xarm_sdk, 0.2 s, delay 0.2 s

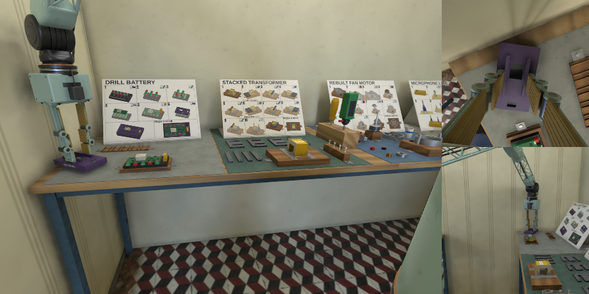R 642 729 50, 0 0 -100, 87 -49 0, 45. Base. Camera -56 375 294, 93 -16 -33, -16 -99 1
arm.set_servo_cartesian([641.6, 728.7, 50.2, 180.0, -0.1, 60.5])
arm.set_gripper_position(216)
base.move(0.0, 0.0, 0.0)

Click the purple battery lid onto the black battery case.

arm.set_servo_cartesian([631.7, 666.9, 98.6, 180.4, -0.4, 68.6])
arm.set_gripper_position(166)
